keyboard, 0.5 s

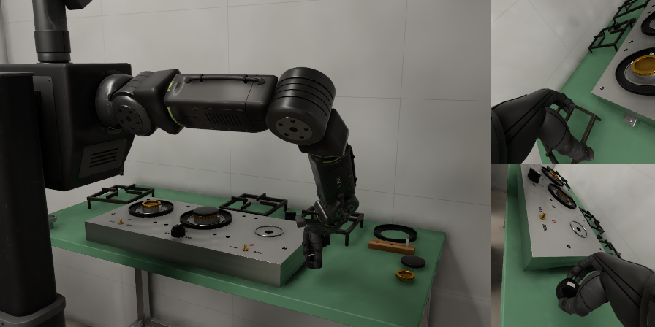R 154 456 982, 0 100 -1, -20 1 98, 29, tips 13 16 104, 20 58 106, 5 58 105, -9 35 47, -18 35 43. L -460 370 1477, -1 100 -1, -75 -1 -67, 68, tips 13 1 105, 20 -79 105, 5 -79 105, -8 -34 55, -18 -33 50. Base. Camera 521, 0 22 97, 100 1 0

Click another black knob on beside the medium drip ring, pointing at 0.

R> a47 r21 w42 e16 x14 L> a26 w15 e10
